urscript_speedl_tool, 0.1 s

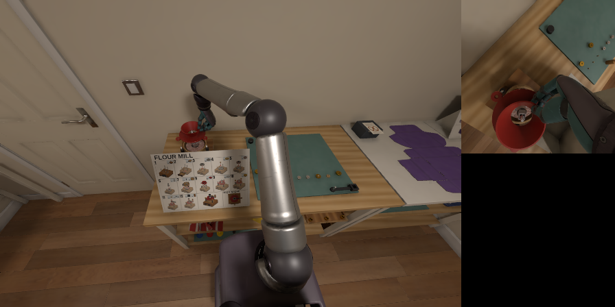R -153 516 613, -60 79 -6, 78 61 15, 0, tips 15 40 124, 23 52 125, 6 50 125, -10 43 55, -22 42 51. Base. Camera 759, 0 76 65, 100 0 0

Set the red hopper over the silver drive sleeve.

speedl(in_tool([-0.006, 0.057, 0.066, 0.00, 0.00, 0.00]), a=5)
rq_move(255)
set_thumb([0.000, 0.000, 0.000])
set_index([0.000, 0.000, 0.000])
set_middle([0.000, 0.000, 0.000])
set_ring([0.000, 0.000, 0.000])
set_little([0.000, 0.000, 0.000])
set_base([0.000, 0.000, 0.00])
